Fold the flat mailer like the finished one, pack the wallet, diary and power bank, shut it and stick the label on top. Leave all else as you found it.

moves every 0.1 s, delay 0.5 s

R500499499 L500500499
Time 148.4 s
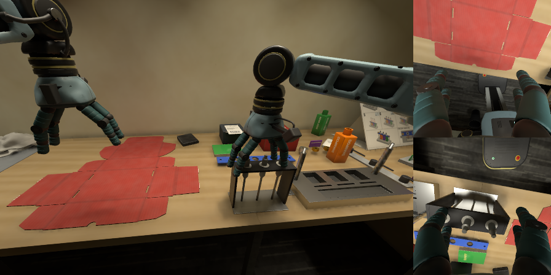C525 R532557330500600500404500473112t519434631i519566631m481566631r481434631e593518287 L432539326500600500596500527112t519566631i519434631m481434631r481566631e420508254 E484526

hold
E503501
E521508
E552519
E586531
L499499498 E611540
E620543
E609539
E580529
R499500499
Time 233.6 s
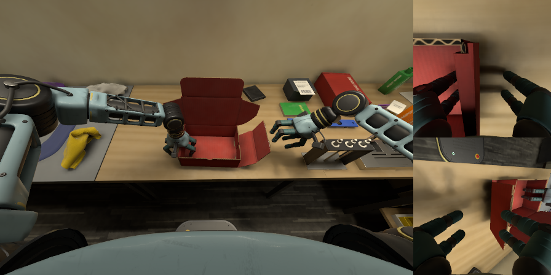C556 R568621327444583502417444502057t519463619i519536619m481536619r481463619e623568255 L472645330499600500400499504068t519542627i519458627m481458627r481542627e413552301 E499556

R459500502500500519500
R459501502500500517500
R460503502500500512500
R461504501500501507500e489516507
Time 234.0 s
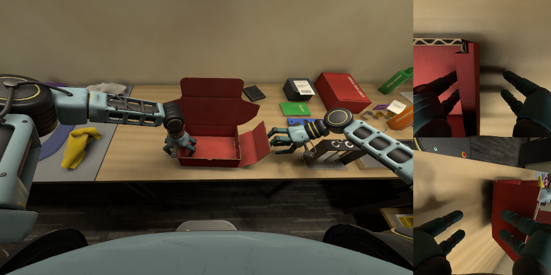C556 R562630327428570502430428502057t519463619i519536619m481536619r481463619e622574254 L472645330499600500400499504068t519542627i519459627m481458627r481542627e413552301 E499556

R462503501e491512508
R462500501e491509510
R463497502501500499500
R467497501500500493500
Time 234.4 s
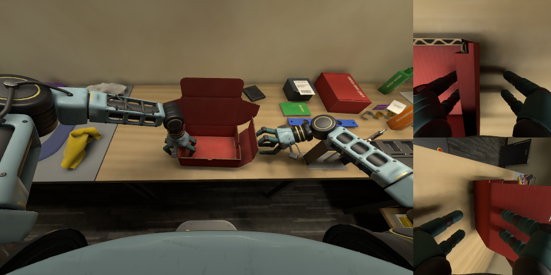C556 R548630328415553502447415501057t519463619i519536619m481536619r481463619e618583256 L472645330499600500400499504068t519542627i519459627m481458627r481542627e413552301 E499556

R475500500500499484500
R483503500499500477500
R488505501499500473500 Li500493502
R491507501499500471500r500501500
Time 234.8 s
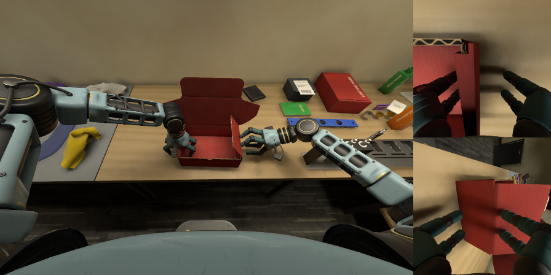C556 R535630328413550503450413502057t519463619i519537619m481536619r481463619e614588258 L472645330499600500400499504068t519542627i519459627m481458627r481542627e413551301 E499556

R492510501499500470500m500501501
R493512501499500471500t500501500 Lm500494501
R493515501499501473500i500500501
R494516501500501476500
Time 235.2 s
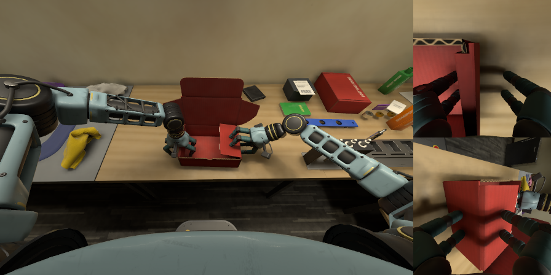C556 R527631328423564502436423502058t519463619i519536619m481536619r481462619e612588263 L472645330499600500400499504068t519542627i519459627m481459627r481542627e413552301 E499556

R495517501500500479500m500499500r500502500
R498516500500500482500t500502500 Li500492502
R501514500499500485500
R505512500499500486500t500511497i500485496m500485496r500516496
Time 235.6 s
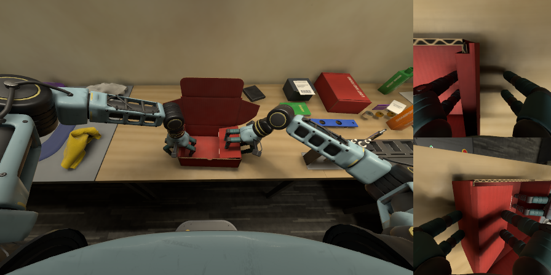C556 R526634328449586501414449502058t519463619i519537619m481537619r481463619e608586272 L472645330499600500400499504068t519542627i519459627m481459627r481542627e413552301 E499556

R507510500499500487500t500520493i500471489m500471489r500529489 Lm500495501
R508509500499500488500t500525488i500463479m500463480r500536480
R507506500500500490500t500519491i500473485m500474486r500530483 Li500493502
R504505499500499491500t500516484i500485481m500485481r500524473
